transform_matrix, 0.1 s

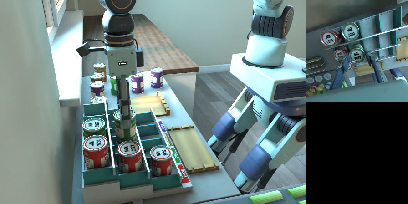R 577 230 956, -1 0 -100, -2 -100 0, 53. Base. Camera 635 792 1299, -20 -85 -48, -97 23 0
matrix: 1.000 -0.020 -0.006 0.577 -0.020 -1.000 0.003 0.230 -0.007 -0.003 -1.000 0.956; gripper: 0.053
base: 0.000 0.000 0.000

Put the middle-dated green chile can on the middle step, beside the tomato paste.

matrix: 1.000 -0.020 -0.005 0.577 -0.020 -1.000 0.004 0.230 -0.005 -0.003 -1.000 0.937; gripper: 0.040
